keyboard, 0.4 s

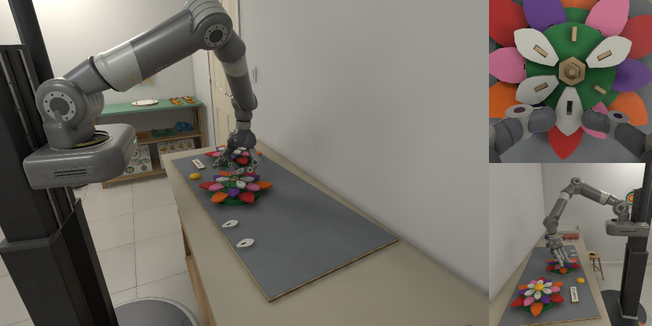R -31 474 1034, -9 99 -7, -86 -4 51, 26, tips 0 -27 158, 30 111 168, 0 22 160, -30 110 168. Base. Camera 563, -1 39 92, 100 3 0

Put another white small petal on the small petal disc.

> a1 f5 w4 x15
